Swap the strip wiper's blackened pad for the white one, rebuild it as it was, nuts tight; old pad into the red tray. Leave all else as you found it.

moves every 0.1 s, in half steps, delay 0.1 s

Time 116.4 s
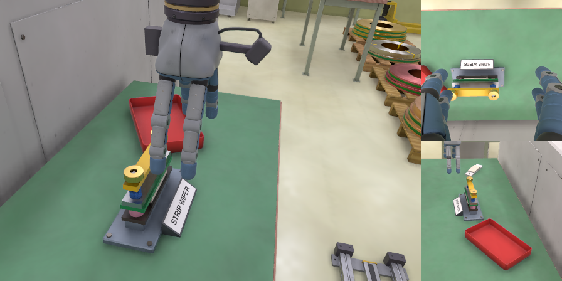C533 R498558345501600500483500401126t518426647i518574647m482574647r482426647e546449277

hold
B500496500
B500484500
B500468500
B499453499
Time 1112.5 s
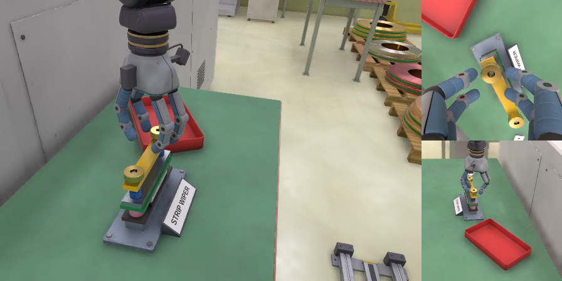C533 R481576372500600500583500444040t519472646i518528647m482528646r482472646e537456322

Rt500505500i500494499m500495500r500505500
Rt500508500i500495500m500492500r500508500
Rt500505500i500496500m500496500r500504500
Rt500505500i500496500m500495500r500504500
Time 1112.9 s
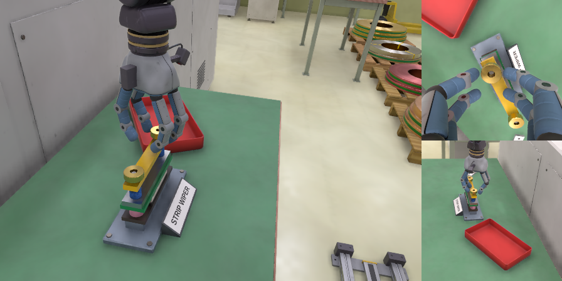C533 R481576372500600500583500445030t519477647i518523646m482523646r482477646e537456321

Rt499500500i500495500m500496500r500504500
Rt500503499i500497499m500496499r500503499
Rt500507497i500491497m500492497r500509497
Rt500512496i500485495m500487495r500513495
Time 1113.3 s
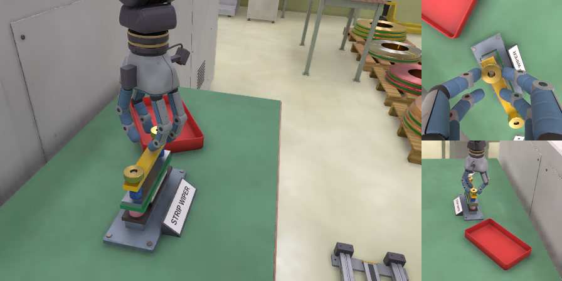C533 R481576372500600500583500445027t518478647i518521647m482519646r482481646e537456321

Ri500485494m500488495r500513495
R500500500500498500500t500512496i500484494m500491497r500509497
R502500500500490500500i500484494
R504500500500480500500
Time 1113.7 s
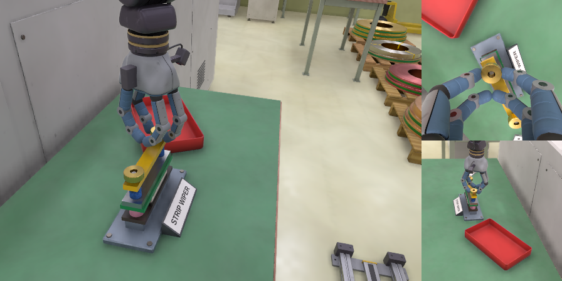C533 R481576372500600500584500446024t518480646i518520646m482507642r482493641e537456322

R506500497500460500500
R510500497500438500500
R514498496502412500500
R516498498502394500500
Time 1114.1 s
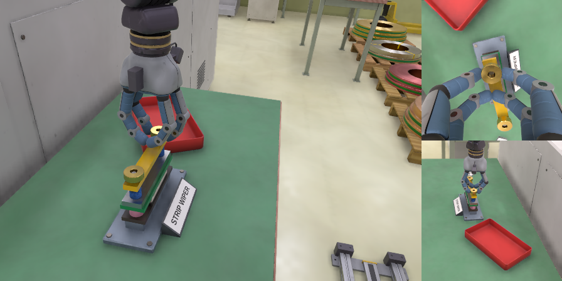C533 R482577372500600500595500469024t519480646i518520646m482507642r482493642e537456321

R516500502500384500500
R517500506500382500500
R515500508502382500500
R515500508502380500500
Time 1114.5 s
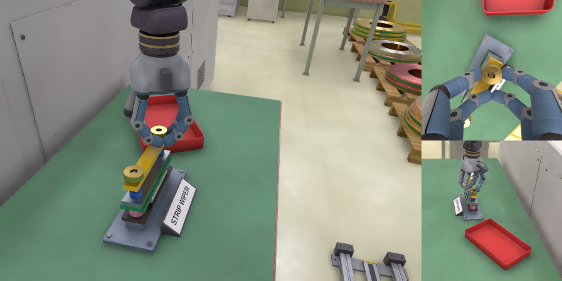C533 R486576372500600500585500553024t519480646i518520646m482507642r482493642e540455321

R510498515500380502500
R506500517500380500500
R504500518502380500500
R500500518502380500500
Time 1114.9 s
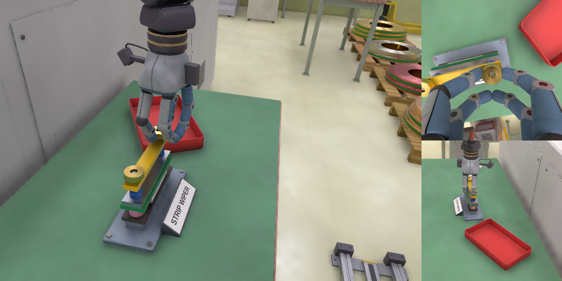C533 R487576375500600500529500596024t519481646i518521646m482507642r482493642e540455322

R500500516500382500500
R496500517500382500500
R492500515502380500500
R489500513502380500500
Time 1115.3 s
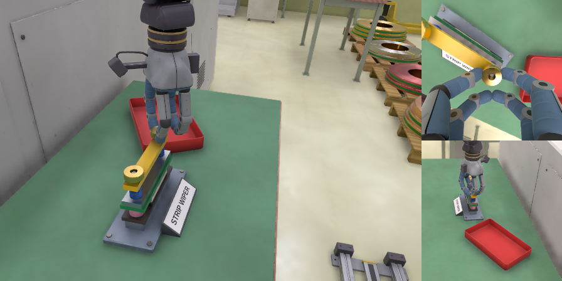C533 R487576378500600500449500586023t519481646i518520646m482507642r482493642e539456324

R485500510500380500500
R483498508500380500500
R483498506502380500500
R482500500502382502500
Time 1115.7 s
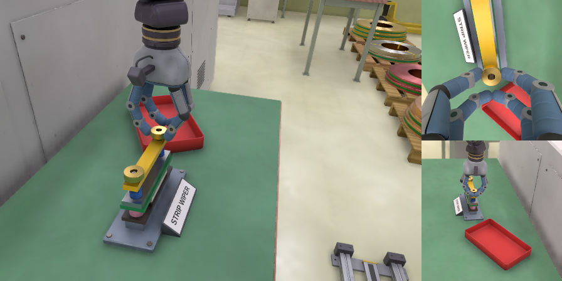C533 R484576380500600499401500510023t519481646i518520646m482507642r482493642e537458326

R482500498502382502500
R482498498502382502500
R483498492502380500500
R485500490502380500500i501485495
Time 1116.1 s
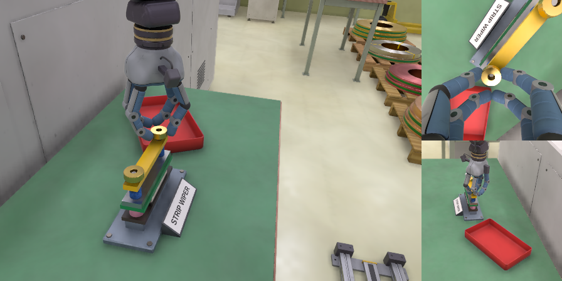C533 R481576379500600500425500434024t519480646i518520646m482507642r482493642e536458325

R490500483500380500500i501484495
R492500483500382502500i501485495
R498500480500382500500i501484495
R500500482502384502500i502484494
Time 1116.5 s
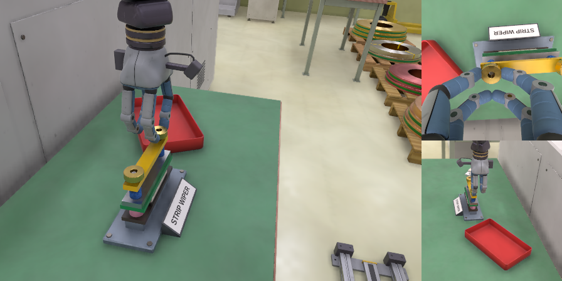C533 R479576376500600500487500401024t519480646i518520646m482507642r482493642e535458324

R500500484500402502500t499512496i502485495
R505500489500428500500i502485494
R503500494500460500500i502485495
Ri502485495
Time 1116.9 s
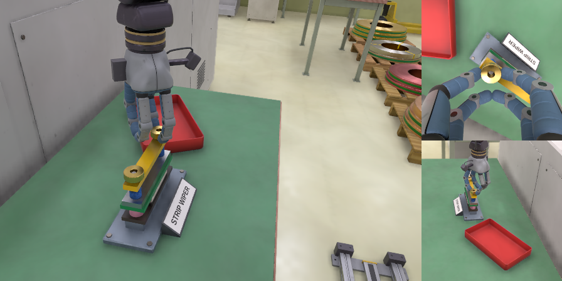C533 R479576373500600500552500415024t519480646i518520646m482507642r482493642e536457322

Ri502485495
Ri502485495
Rt499509497i501489497m500498500r500501500
R500500500500506500500t500503499i501496499m500499500
R498500502500512500500t500499500i500501500m500501500r500499500
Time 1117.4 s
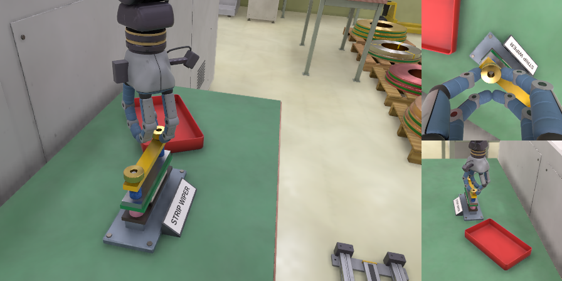C533 R480576373500600500558500418024t519480646i518519646m482507642r482493642e536457322

R498500504500528500500
R497500506500544500500i500501500m500501500r500499500
R497500510500572500500t500499500i500501500m500502500r500499500
R498500514498596498500t500497500i500503500m500503500r500497500
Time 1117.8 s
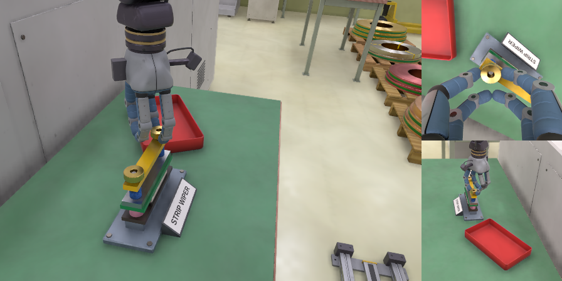C533 R479576374500600500536500407028t519477647i518522646m482508642r482492642e536457323

R500500516498608498500t500493500i500507500m500511502r500489502
R502500516500610500500m500515503r500484503
R506500515500610500500t500497500i500504501m500515504r500485504
R508500515498612500500m500511503r500489503
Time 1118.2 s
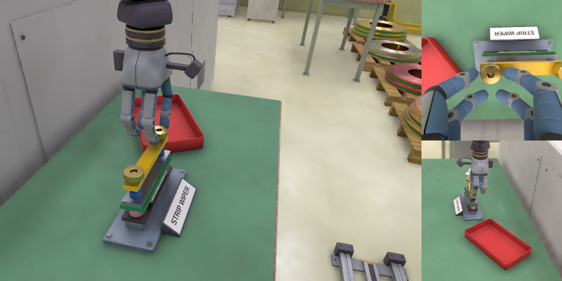C533 R479576377500600500472500404039t519472647i518527646m482516644r482484644e535458324

R512502513498612500500
R513500511500612500500
R515500508500610500500i500500499m500502500r500498500
R517500504498610500500
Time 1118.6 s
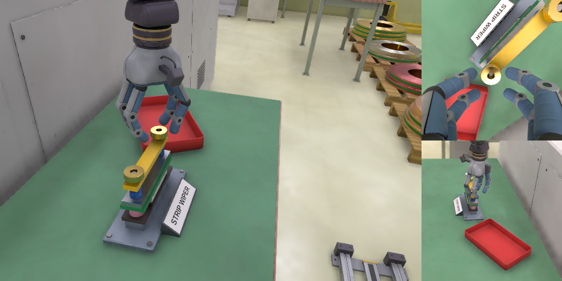C533 R481576380500600500408500460041t519471647i518528647m482527647r482473646e537458326

R516500500498610500500
R516500498498612498500
R516500496500612498500
R515500492500612500500
